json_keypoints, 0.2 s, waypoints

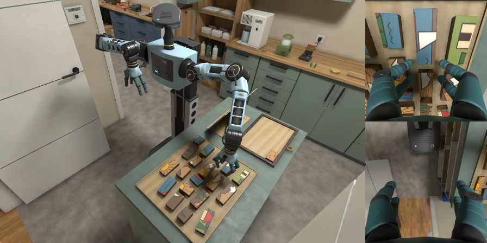R 343 29 1171, 0 0 -100, 0 100 0, 112, tips 19 -66 131, 19 66 131, -19 66 131, -19 -66 131. L 288 640 932, 1 0 -100, 2 100 0, 48, tips 19 32 131, 19 -32 131, -19 -32 131, -19 32 131. Base. Camera 903 880 1787, -56 -49 -66, -67 74 2
{"right": {"points": [342.6, 29.0, 1290.7, 342.8, -37.1, 1170.9, 342.8, 94.6, 1170.6], "thumb": [18.6, -65.8, 131.2], "index": [18.6, 65.7, 131.2], "middle": [-18.6, 65.7, 131.2], "ring": [-18.6, -65.7, 131.2]}, "left": {"points": [287.3, 640.3, 1052.3, 288.5, 674.6, 932.4, 287.3, 606.4, 932.3], "thumb": [18.6, 32.4, 130.7], "index": [18.6, -32.0, 130.8], "middle": [-18.6, -32.0, 130.7], "ring": [-18.6, 32.2, 131.2]}, "base": [0.0, 0.0, 0.000]}

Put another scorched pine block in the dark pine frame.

{"right": {"points": [344.2, 29.2, 1290.1, 344.3, -36.9, 1170.3, 344.4, 94.8, 1170.0]}, "left": {"points": [288.5, 640.4, 1051.7, 289.6, 674.8, 931.7, 288.4, 606.3, 931.6], "thumb": [18.6, 31.8, 130.7], "index": [18.6, -32.3, 130.8], "middle": [-18.6, -31.9, 130.7], "ring": [-18.6, 32.9, 131.2]}, "base": [29.8, -0.9, -0.001]}
